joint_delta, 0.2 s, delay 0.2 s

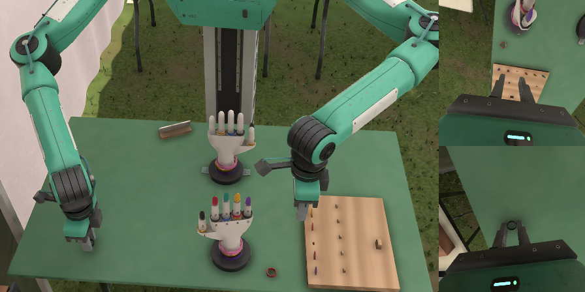R joints 69 27 -85 60 -104 75 -61, 728 -227 30, 1 0 -100, -100 -8 -1, 22. L joints 89 40 -97 82 -90 83 -43, 679 265 198, 0 1 -100, -100 -9 0, 31. Torso joints 667. Base. Camera 1388 207 1094, -69 -12 -71, -16 99 -1

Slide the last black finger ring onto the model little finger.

R527545502688500562636496 L500500500499500500500500 B500500500
